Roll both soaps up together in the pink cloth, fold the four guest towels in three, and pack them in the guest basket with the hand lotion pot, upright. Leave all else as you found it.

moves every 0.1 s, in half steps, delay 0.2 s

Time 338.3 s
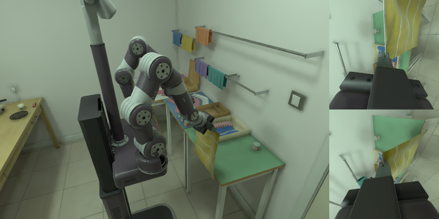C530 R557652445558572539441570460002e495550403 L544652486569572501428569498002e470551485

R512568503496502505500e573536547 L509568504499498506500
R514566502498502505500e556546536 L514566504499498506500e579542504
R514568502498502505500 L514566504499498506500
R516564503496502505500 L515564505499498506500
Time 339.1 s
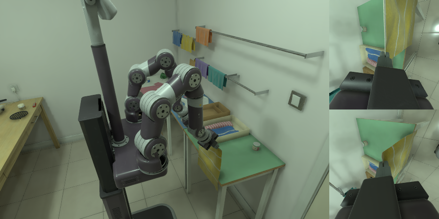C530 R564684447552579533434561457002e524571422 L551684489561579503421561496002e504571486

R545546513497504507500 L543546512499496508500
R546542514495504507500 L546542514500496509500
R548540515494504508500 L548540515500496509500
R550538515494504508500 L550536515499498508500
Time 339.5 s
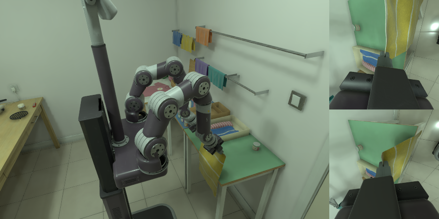C530 R571694449548582530430557457002e531578424 L558694491557582503418557494002e511579488

R552536516495504507500 L552536516499498508500
R552534516497504507500 L552534516500496509500
R552534516497502507500 L553534514500496509500
R553534514495502507500 L553534514499498508500
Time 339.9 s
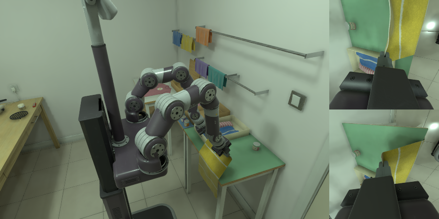C530 R583704453543587525425550456002e539589428 L571704495550587504414550492002e520590490

R553534514495502507500 L552536516499498508500
R554534517496504509500 L552534516498498510500
R553534519496502509500 L552532516500498511500
R554532517497502507500 L554532517499498508500
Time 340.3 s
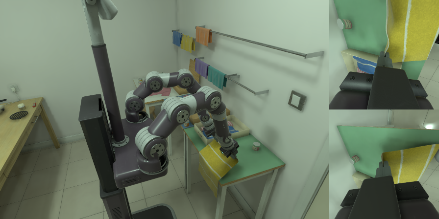C530 R593711456539590521422544456002e544597429 L581712498544590504411545491002e524597492

R554530515495502507500 L554530517499498508500
R554526517495502507500 L554528515499498508500
R550524515497502507500 L551524514499498508500
R543520512497502507500 L543520512499498506500
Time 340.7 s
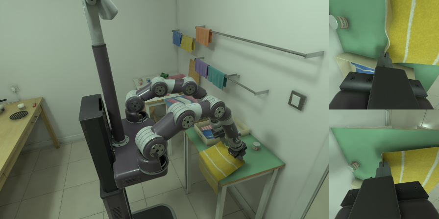C530 R607720460532593517418536456002e550613431 L594720502536593504408536489002e530614494

R533514510 L534514508500498504500
R521506507499502502500 L522508505
R509500504 L510502502499500502500
R502498501500500500500
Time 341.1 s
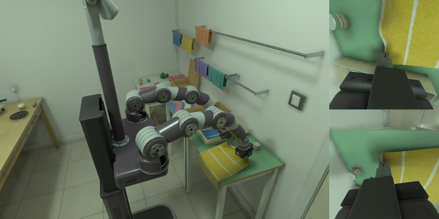C530 R615724462528595514416531456002e552623431 L602725504531595504406532487002e532624495

hold
hold
hold
hold
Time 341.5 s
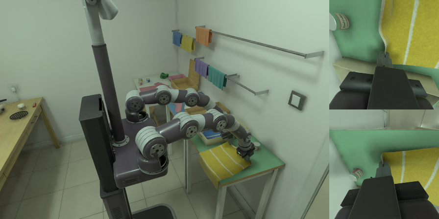C530 R616725463528595514415531456002e552625431 L604725505530595504406531487002e532627495

R496496498 L496496500
hold
L496496498
hold
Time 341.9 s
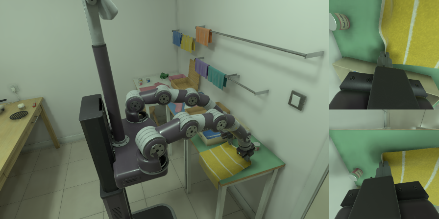C530 R616725463528595514415531456002e552625431 L604725505531595504406531487002e532626495

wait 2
R498498499500500500510 L498498499500500500510
R499496497
L499496497
R499496497500502500507 L499494497501500498507
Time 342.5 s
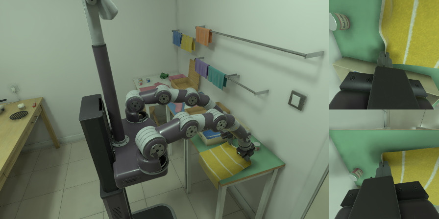C530 R616725463527595514415531456004e552625431 L604725505530595504406531487012e532626495

R501494498 L499494497
R501492498500500500511 L500492500500502500511
R501486498 L500486500
R500480500499500502508 L500478500501500503508
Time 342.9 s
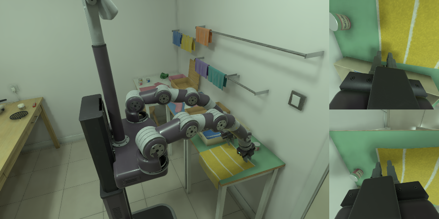C530 R617724462527595514415531457019e552625430 L604724504531595504406531487019e532626494

R500474500498500504500 L500474500500500504500
R498472499498500505503 L500472500499500506503
R485474494495500511500 L486474496497500512500
R470480489491500516500 L470480489496500518500
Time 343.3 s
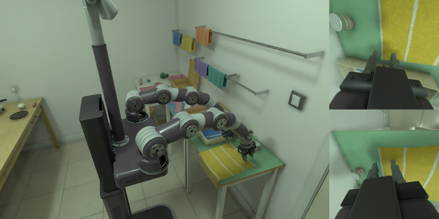C530 R617721463526596513415529457038e553623430 L605721504529596504405530488038e532624494

R452486481489500519500 L448486484497500521500
R437492474489504521500 L435492480498498523500
R434502475491510520500 L435500480497490521500
R442512479493516516500 L440512482496484518500
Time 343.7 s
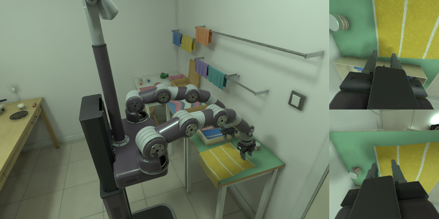C530 R611717460514599507412516456041e552616431 L597717502516599502402517487041e532617493

R450522485494518513500 L449522486495482515500
R457524488495516511500 L457524488497484512500
R467522490496512509500 L466522492499486508500
R477516492499508506500 L476516494499490506500
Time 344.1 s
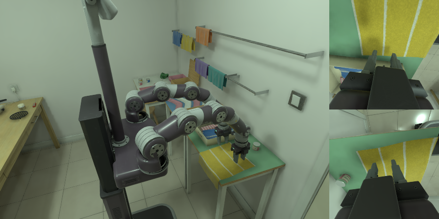C530 R599720456504600501406504466041e551615431 L586720499504600501403504476041e532616492

R486508496500504504500 L486508496
R495500498499502502500
R498498499
hold
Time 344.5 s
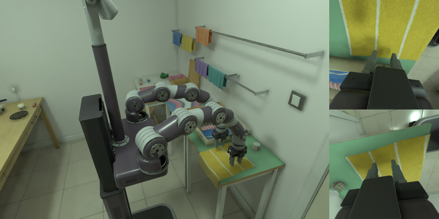C530 R595723455500600500404500470041e551616432 L582723498501600500404501470041e532617492

L498500499
R502504501500498500500 L501504498500498500500
R506512501501494498500 L501510498
R509522500501492498500 L503518497499496502500
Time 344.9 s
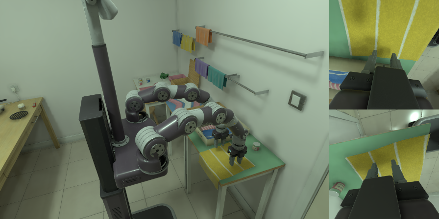C530 R595723455500600500404500471041e551616432 L582723498500600500404501470041e532617492

R511526500500490500500 L505522498500494500500
R509524500500490500500 L505522498500494500500
R504520500501492498500 L503518499500496500500
R498516499 L498514499
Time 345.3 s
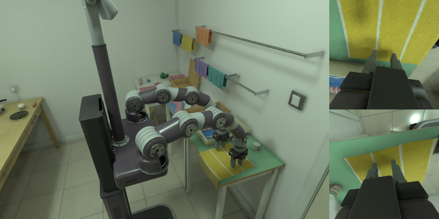C530 R598729455500600500407500464041e552624431 L584728497499600500406500467041e532624492

R498514499 L498512499
R498510499 L498510499
R498506499 L498508499
R498504499
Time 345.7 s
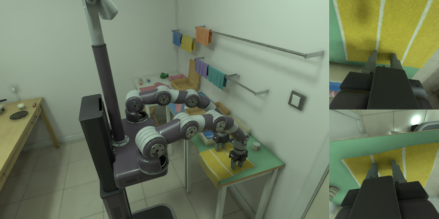C530 R598732455500600500407500462041e552627431 L584731497499600500406499466041e532627492

L498504499
L498504499
hold
hold
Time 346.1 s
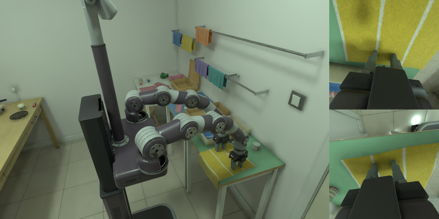C530 R598732455500600500407500462041e552628431 L584731497500600500406500466041e532628492

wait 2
R498504499
R498506499500500500494 L496504498500500500494
hold
L496504500499500502494
R498506499501500498494
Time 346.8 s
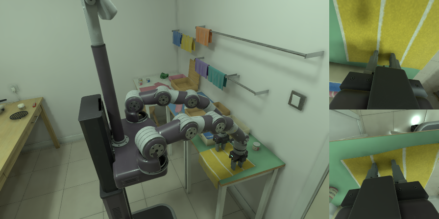C530 R598732455500600500407500462035e552629431 L584731497501600500406501466035e532628492

L496504500499500502497
R498506499500500500497
hold
hold
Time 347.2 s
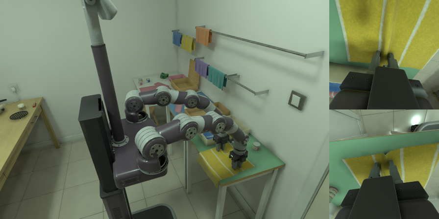C530 R598732455500600500407500462026e552629431 L584731497500600500406500466026e532628492

R498506499501500498494 L496506498500500500494
hold
R498506499500500500494 L496506500499500502494
hold
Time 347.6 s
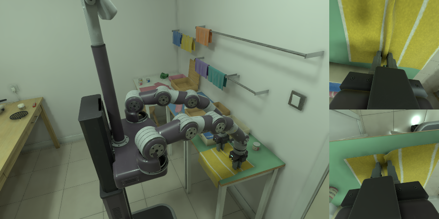C530 R598732455500600500407500462020e552629431 L584731497500600500406501466020e532628492

R498506499500500500497
hold
R496506498500500500496 L496506500500500500495
hold
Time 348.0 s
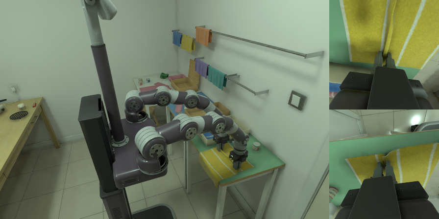C530 R598732455500600500407500462012e552629431 L584731497500600500406500466014e532628492

R496506498500500500497 L496506500499500502497
hold
hold
L496506500500500500500
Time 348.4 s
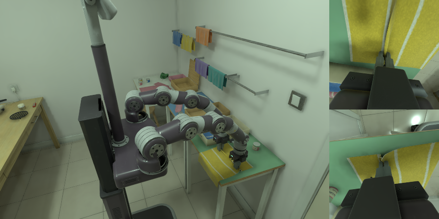C530 R598732455500600500407500462003e552629431 L584731497500600500406500466008e532628492

R496506498500500500497 L496506500500500500497
L496506500500500500504
hold
R496506498500500500504
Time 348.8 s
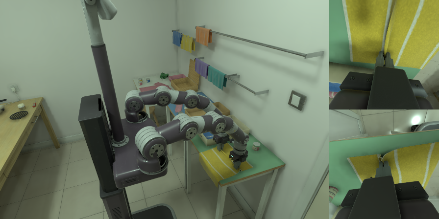C530 R598732455500600500407500462002e552629431 L584731497500600500406500466008e532628492

hold
hold
hold
hold
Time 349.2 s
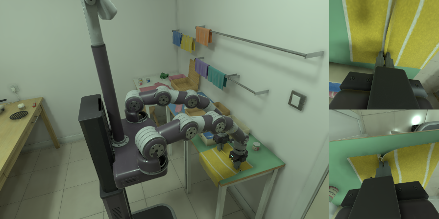C530 R598732455501600500407501462002e552629431 L584731497501600500406500466008e532628492

R496500498500506500500 L496500500499502502500
R496494498499510502500 L494494499499504502500
R496482498499510502500 L495482498
R496470498 L495470498502502501500
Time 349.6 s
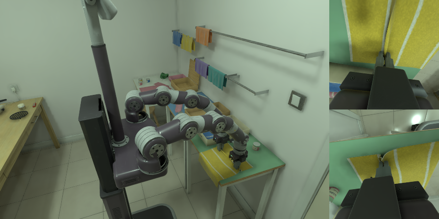C530 R598732455501600500406501465002e552628431 L584731497500600500406500467008e532628492

R494464499 L492464499
R494466499 L495466498
R496468498 L496468498500498500500
R496468498500498500500 L495468498
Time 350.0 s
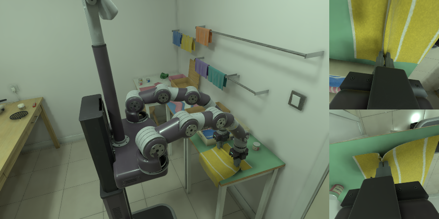C530 R598727455500600500405500468002e552623431 L583726497500600500405500468008e532622492

R495462498 L490462498500498500500
R490456498500496500500 L485454495500496500500
R486450498500494500500 L479450493500494500500
R486448498498492499500 L475446491500492500500
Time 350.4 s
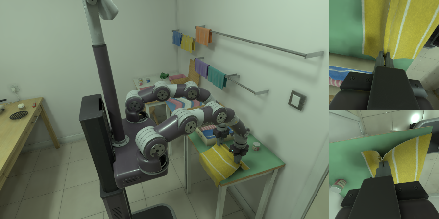C530 R598719455500600500406500466002e551616431 L582719497500600500406500466008e532614491

R485448495498490499500 L470448489500490500500
R483450495498490499500 L470448489500490500500
R483450495499490497500 L467450490502490501500
R484450497499488497500 L469450491502488501500
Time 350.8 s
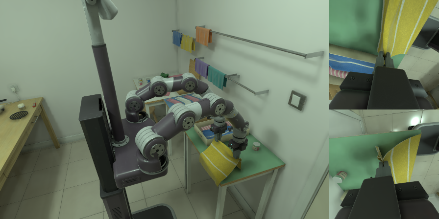C530 R595709454501600500408501460002e549605431 L577708494501600500408501460008e529602490

R486450498498488499500 L469450491500488500500
R486450498498488499500 L470450489501488498500
R487450499499486497500 L471450487501486498500
R490450498500484496500 L472448485503484499500
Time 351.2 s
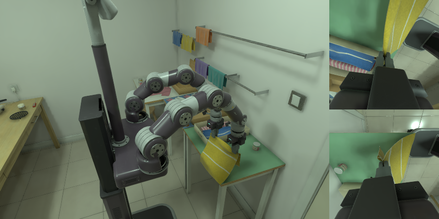C530 R591697454504600499412503452002e544592430 L570696492503600501412503452008e522587488

R495450498500484496500 L474448484503484499500
R497450497500484496500 L473450482503482499500
R497452497500482496500 L474452480503480499500
R498452495502480496500 L475452478502480496500
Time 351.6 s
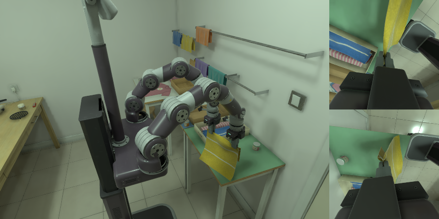C530 R590688453507600500418505443002e541585428 L565686489504600503418505443008e517579486

R500452496502478496500 L476452474503478497500
R502454496502476496500 L475452472503478497500
R503456497502476495500 L478454471503476497500
R505458498502476495500 L482458472503476497500
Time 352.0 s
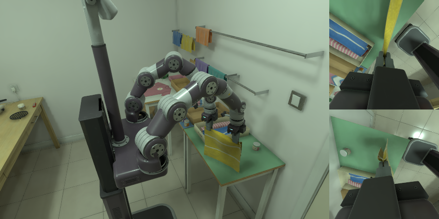C530 R590678453510600502428508431002e537578426 L560676484506600506428508431008e510570483

R508460501502476495500 L483462473505474498500
R510464507502474495500 L486466477505474498500
R511468509502474495500 L488468477505474498500
R512470512504474495500 L490470478505474498500
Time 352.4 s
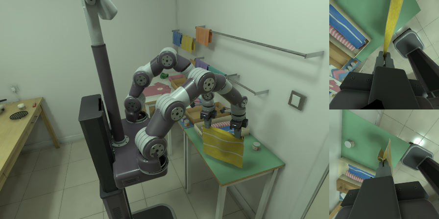C530 R592669453513599506442512419002e535572423 L557668478507599511443513419008e503564479

R513472515504474495500 L492474479505474498500
R513476515504474495500 L496476479505476498500
R513482515506478496500 L499482482505478498500
R511488514506480496500 L501488487505480498500
